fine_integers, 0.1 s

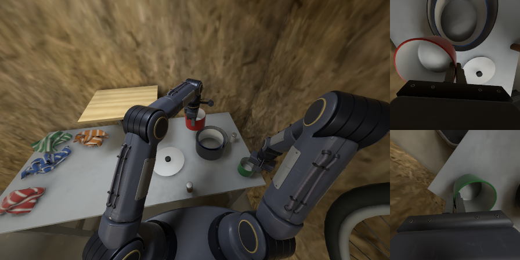R 334 -362 58, 0 1 -100, 64 77 1, 4. L 576 -46 206, -1 0 -100, -96 27 1, 5. Base. Head -5 48. Camera 52 -8 734, 66 -6 -75, -9 -100 0
33443,-36153,5823,-10724,-29479,-127,383,57565,-4565,20632,19006,-24955,-104,484,0,0,0,-882,8386

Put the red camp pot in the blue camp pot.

33439,-36184,5725,-10743,-29458,17,0,55150,-7158,20795,18999,-24951,-63,9,24,-2,0,-879,8386
